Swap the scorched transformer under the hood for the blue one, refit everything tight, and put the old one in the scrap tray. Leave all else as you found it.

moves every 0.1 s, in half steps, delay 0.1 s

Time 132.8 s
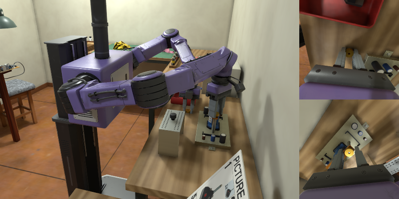C523 R567599449500600499440499420036e503554395 L549623500500600500597500475024e532547579

R500500500500452500464
R500500500
hold
hold
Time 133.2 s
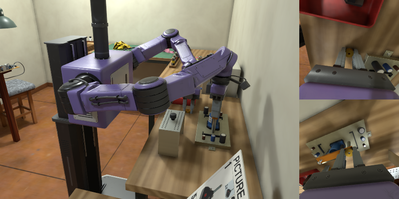C523 R567600448500600499458499409024e504557395 L549623500500600500597500475024e532547579

R499500502500508500500
R499500502500548500500
R499500502500592500500e492470502
R499500502500626500500
R499500502500638500500e489456507
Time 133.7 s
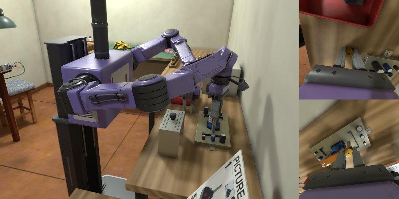C523 R567600448500600499430499428024e502553396 L549623500500600500597500475024e532547579

R499500502500642500500
R499502502500644500500e487456511 L500500500
R499502502500644500500
R499502502500642500500e488458516
